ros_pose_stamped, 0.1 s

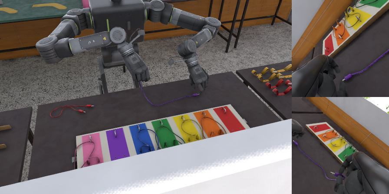R 510 24 146, -6 16 -99, 94 34 0, 0, tips 18 34 106, 19 55 108, 7 44 66, -10 41 59, -21 40 54. L 521 304 27, 1 18 -98, -99 -12 -3, 14, tips 17 -26 106, 18 -67 108, 6 -44 74, -10 -40 66, -21 -39 60. Base. Camera 1313 -176 748, -74 19 -65, 27 96 -1
right_pose: {position: {x: 0.5098, y: 0.0240, z: 0.1456}, orientation: {x: -0.574, y: -0.814, z: -0.050, w: 0.071}}
right_gripper: {position: 0.0003}
right_thumb: {thumb_x: 0.0181, thumb_y: 0.0344, thumb_z: 0.1062}
right_index: {index_x: 0.0193, index_y: 0.0555, index_z: 0.1080}
right_middle: {middle_x: 0.0065, middle_y: 0.0439, middle_z: 0.0665}
right_ring: {ring_x: -0.0100, ring_y: 0.0413, ring_z: 0.0594}
right_little: {little_x: -0.0212, little_y: 0.0405, little_z: 0.0536}
left_pose: {position: {x: 0.5210, y: 0.3039, z: 0.0269}, orientation: {x: -0.747, y: 0.659, z: 0.056, w: 0.071}}
left_gripper: {position: 0.0141}
left_thumb: {thumb_x: 0.0172, thumb_y: -0.0263, thumb_z: 0.1064}
left_index: {index_x: 0.0175, index_y: -0.0670, index_z: 0.1080}
left_middle: {middle_x: 0.0061, middle_y: -0.0438, middle_z: 0.0737}
left_ring: {ring_x: -0.0099, ring_y: -0.0405, ring_z: 0.0658}
left_little: {little_x: -0.0213, little_y: -0.0389, little_z: 0.0597}
base: {forward: 0.0000, left: 0.0000, turn_left: 0.000}

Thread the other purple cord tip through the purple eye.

right_pose: {position: {x: 0.5095, y: 0.0240, z: 0.1459}, orientation: {x: -0.574, y: -0.814, z: -0.051, w: 0.071}}
right_thumb: {thumb_x: 0.0181, thumb_y: 0.0364, thumb_z: 0.1052}
right_index: {index_x: 0.0197, index_y: 0.0524, index_z: 0.1062}
right_middle: {middle_x: 0.0066, middle_y: 0.0439, middle_z: 0.0666}
right_ring: {ring_x: -0.0101, ring_y: 0.0412, ring_z: 0.0595}
right_little: {little_x: -0.0207, little_y: 0.0406, little_z: 0.0537}
left_pose: {position: {x: 0.5224, y: 0.2988, z: 0.0284}, orientation: {x: -0.729, y: 0.662, z: 0.121, w: 0.126}}
left_thumb: {thumb_x: 0.0172, thumb_y: -0.0262, thumb_z: 0.1063}
left_index: {index_x: 0.0175, index_y: -0.0668, index_z: 0.1080}
left_middle: {middle_x: 0.0060, middle_y: -0.0438, middle_z: 0.0739}
left_ring: {ring_x: -0.0099, ring_y: -0.0404, ring_z: 0.0658}
left_little: {little_x: -0.0210, little_y: -0.0389, little_z: 0.0597}
